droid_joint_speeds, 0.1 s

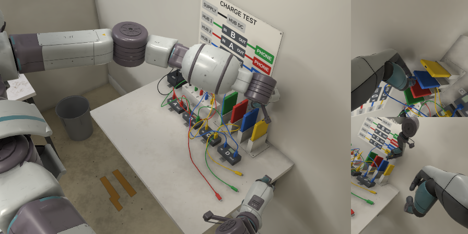R joints 100 86 -127 114 -60 -25 140, 606 -441 951, 56 15 -82, 79 20 58, 10, tips 24 37 133, 26 80 135, 9 54 93. L joints 94 -8 -95 51 41 -84 48, 851 -167 1006, 1 53 -85, -99 11 5, 0, tips 27 -45 153, 24 -72 155, 9 -54 83. Torso joints 543. Base. Camera 73 -696 1882, 41 55 -73, 80 -60 0

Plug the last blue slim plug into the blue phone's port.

[0.00, 0.00, 0.00, -0.01, -0.02, 0.00, 0.02, 0.92, 0.000, 0.000, 0.000, 0.000, 0.000, 0.000, 0.000, 0.000, 0.000, -0.02, -0.01, -0.01, -0.02, -0.01, 0.01, 0.00, 1.00, 0.000, 0.000, 0.000, 0.000, 0.000, 0.000, 0.000, 0.000, 0.000, 0.000, 0.000, 0.000, 0.00]
